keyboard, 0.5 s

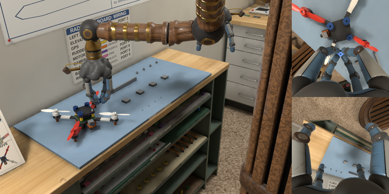R 324 537 1479, 0 100 0, -83 0 -55, 195, tips 0 -110 179, 109 0 179, 0 109 179, -109 0 179. L -208 622 1102, 1 100 0, -89 0 46, 14, tips 0 18 179, 17 0 179, 0 -16 179, -17 0 179. Base. Camera 1598, -2 49 87, 100 3 0

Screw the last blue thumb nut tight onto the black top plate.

L> a13 f1 s13 q14 x14
